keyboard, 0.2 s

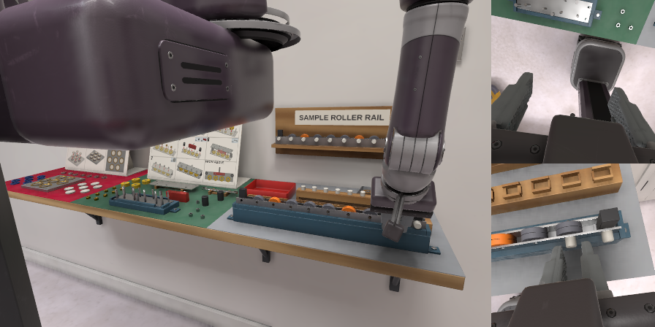R 290 258 511, 25 79 56, 92 -1 -40, 22. L -304 15 715, 0 100 0, 91 0 -41, 94. Base. Camera 326, -1 24 97, 100 4 0

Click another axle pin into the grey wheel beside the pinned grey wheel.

R> a2 r13 s8 k1 q6 l4
